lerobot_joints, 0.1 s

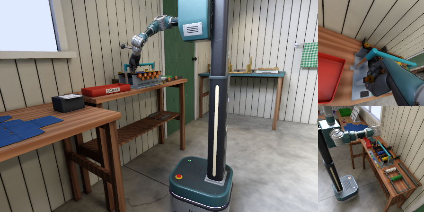R joints 97 14 -120 103 -119 84 -47, 522 0 947, -1 2 -100, 80 -60 -2, 18, tips 17 31 124, 24 63 125, 6 65 125, -10 43 56, -22 42 51. Torso joints 764. Base. Camera -283 1073 1015, 47 -84 -25, -88 -48 -4
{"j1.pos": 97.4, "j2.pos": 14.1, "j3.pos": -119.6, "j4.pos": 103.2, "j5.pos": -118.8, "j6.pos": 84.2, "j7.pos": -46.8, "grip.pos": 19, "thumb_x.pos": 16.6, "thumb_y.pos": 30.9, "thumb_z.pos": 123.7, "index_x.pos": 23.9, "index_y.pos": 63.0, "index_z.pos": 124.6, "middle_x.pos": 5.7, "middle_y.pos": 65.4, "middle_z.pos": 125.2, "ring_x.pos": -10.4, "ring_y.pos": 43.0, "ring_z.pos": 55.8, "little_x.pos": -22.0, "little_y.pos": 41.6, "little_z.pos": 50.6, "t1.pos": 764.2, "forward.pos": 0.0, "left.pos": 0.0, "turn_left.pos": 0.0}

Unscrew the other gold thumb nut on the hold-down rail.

{"j1.pos": 97.4, "j2.pos": 14.1, "j3.pos": -119.5, "j4.pos": 103.2, "j5.pos": -118.6, "j6.pos": 84.2, "j7.pos": -46.7, "grip.pos": 20, "thumb_x.pos": 16.6, "thumb_y.pos": 29.9, "thumb_z.pos": 123.7, "index_x.pos": 22.9, "index_y.pos": 64.0, "index_z.pos": 124.6, "middle_x.pos": 4.0, "middle_y.pos": 64.9, "middle_z.pos": 125.0, "ring_x.pos": -10.6, "ring_y.pos": 43.3, "ring_z.pos": 55.7, "little_x.pos": -21.2, "little_y.pos": 40.8, "little_z.pos": 51.0, "t1.pos": 764.2, "forward.pos": -0.1, "left.pos": 0.0, "turn_left.pos": 0.0}
